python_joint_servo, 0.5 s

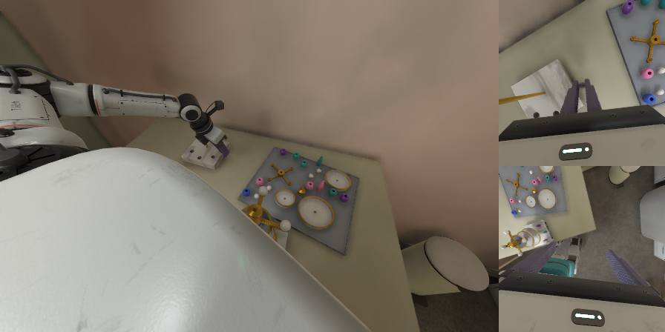R joints 157 38 -115 101 -37 102 -123, 325 -181 474, 0 0 -100, 0 -100 0, 128. L joints 78 95 -99 111 73 -50 26, 414 492 77, 38 2 -93, 6 -100 0, 16. Torso joints 358. Base. Head 45 49. Camera 126 55 565, 47 46 -75, 70 -71 0
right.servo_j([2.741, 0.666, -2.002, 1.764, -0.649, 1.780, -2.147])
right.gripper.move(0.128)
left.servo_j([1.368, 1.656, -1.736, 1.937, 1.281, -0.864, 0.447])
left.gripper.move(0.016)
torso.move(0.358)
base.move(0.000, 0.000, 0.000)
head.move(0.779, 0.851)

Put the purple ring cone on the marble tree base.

right.servo_j([2.741, 0.666, -2.002, 1.767, -0.650, 1.778, -2.147])
left.servo_j([1.410, 1.766, -1.789, 1.906, 1.339, -0.840, 0.343])
left.gripper.move(0.000)
